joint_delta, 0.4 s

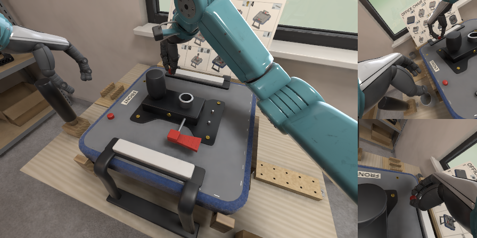R joints 86 9 -43 82 39 -97 29, 644 -50 283, -1 1 -100, 96 29 -1, 10, tips 15 34 124, 24 60 125, 6 59 125. L joints 97 52 -59 106 85 -79 33, 552 190 318, -10 -20 -98, -92 39 1, 41, tips 15 -19 124, 23 -74 125, 6 -75 126. Torso joints 191. Base. Camera 197 -11 541, 66 -9 -75, -14 -99 0

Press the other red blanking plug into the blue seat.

R546466457426520541504490t501505499i499498500m500497499 L500501499502499502500500t500500500i500500500m500500500 B500500500
